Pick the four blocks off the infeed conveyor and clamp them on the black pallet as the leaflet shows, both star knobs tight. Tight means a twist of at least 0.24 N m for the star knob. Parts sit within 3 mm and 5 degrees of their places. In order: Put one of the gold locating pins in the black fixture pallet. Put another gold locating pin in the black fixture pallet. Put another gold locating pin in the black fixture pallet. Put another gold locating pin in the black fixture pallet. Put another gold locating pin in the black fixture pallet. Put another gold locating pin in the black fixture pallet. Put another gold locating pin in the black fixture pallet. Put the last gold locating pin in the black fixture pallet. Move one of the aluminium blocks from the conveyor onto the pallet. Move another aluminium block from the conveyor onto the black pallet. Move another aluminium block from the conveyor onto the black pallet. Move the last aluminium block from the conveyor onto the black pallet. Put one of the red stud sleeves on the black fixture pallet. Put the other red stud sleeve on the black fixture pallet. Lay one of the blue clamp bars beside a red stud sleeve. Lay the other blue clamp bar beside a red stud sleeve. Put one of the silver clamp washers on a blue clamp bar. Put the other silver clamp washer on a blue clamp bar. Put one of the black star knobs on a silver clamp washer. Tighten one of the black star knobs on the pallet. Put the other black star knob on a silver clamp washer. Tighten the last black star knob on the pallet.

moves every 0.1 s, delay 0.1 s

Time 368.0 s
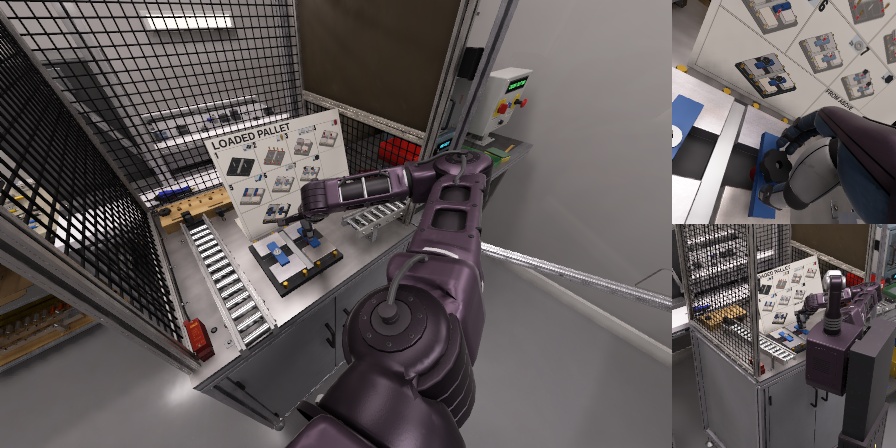C544 R483615363500600500468500595043t512511604i520567606m505567605r491534555l482533550e556555332 E440543

R500500499500477500500e512496493
R500500499500477500500
R499499500500477500500
R500500500500476500500
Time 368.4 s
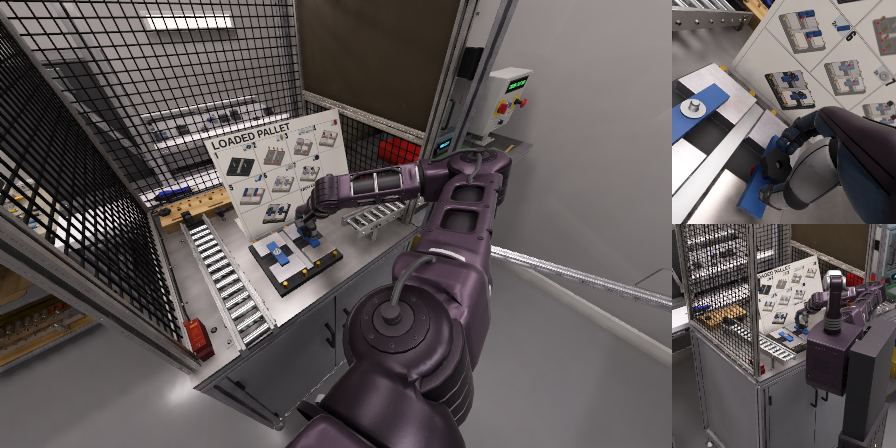C544 R483615363500600500437501578043t512511604i520567606m505567605r491534555l482533550e560553329 E440543

R500500499500477500500
R500500499500477500500
R499499499500476501500
R499499499500476501500
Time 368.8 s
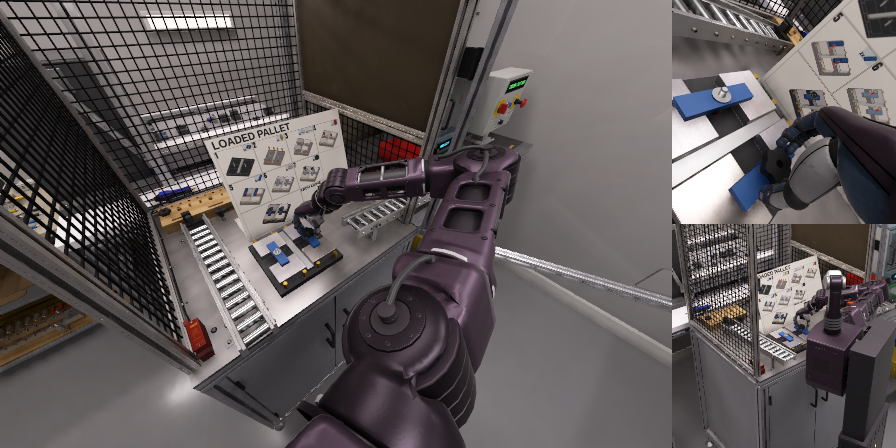C544 R483615363500600500414501552043t512511604i520567606m505567605r491534555l482533550e562551327 E440543

R499500499500477500500
R499500499500482500500
R499500499500491500500
hold
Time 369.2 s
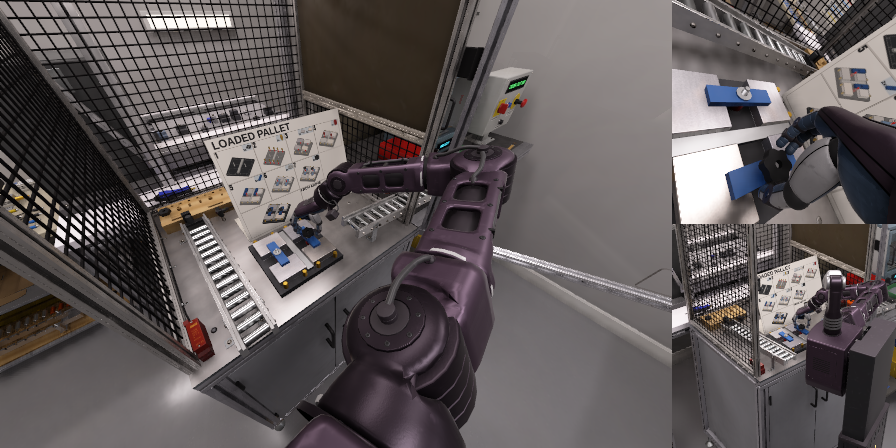C544 R483615363500600499403500524043t512511604i520567606m505567605r491534555l482533550e561552328 E440543

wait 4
R499500499
hold
hold
R499500499t500505500i500495500m500495500
hold
R499500499t500505500i500494500m500495500
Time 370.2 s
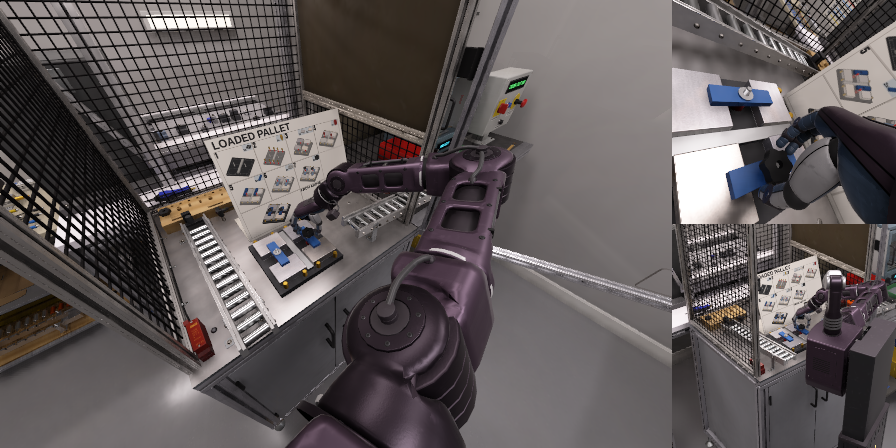C544 R483615363500600499403500524041t513512604i520566606m505566605r491534555l482533550e561552328 E440543

Rt500504500i500494500m500495500
R499500499t500499500i500494500m500495500
Ri500499500m500495500
Rt501514497i499492498m500494498r500500499l500500499
